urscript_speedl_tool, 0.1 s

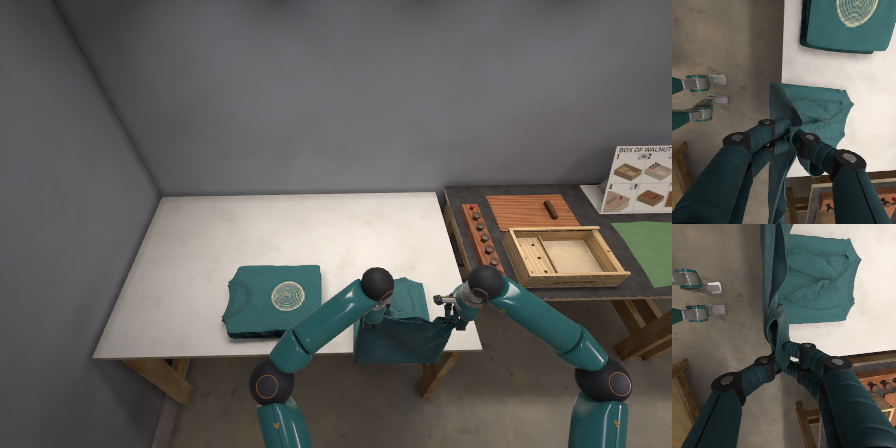R 315 877 418, -2 99 13, -2 -13 99, 0, tips 0 -7 145, 12 6 147, -12 4 147. L 87 883 413, 0 99 12, -1 -12 99, 0, tips 0 13 144, 12 0 146, -12 0 146. Base. Camera 1201, 0 76 65, 100 1 0

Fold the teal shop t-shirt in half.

speedl(in_tool([-0.001, -0.007, -0.002, 0.00, 0.00, 0.00]), a=5) # right
rq_move(255) # right
set_thumb([0.000, 0.000, 0.000]) # right
set_index([0.000, 0.000, 0.000]) # right
set_middle([0.000, 0.000, 0.000]) # right
speedl(in_tool([0.005, -0.007, -0.001, 0.00, 0.00, 0.00]), a=5) # left
rq_move(255) # left
set_thumb([0.000, 0.000, 0.000]) # left
set_index([0.000, 0.000, 0.000]) # left
set_middle([0.000, 0.000, 0.000]) # left
set_base([0.000, 0.000, 0.00])
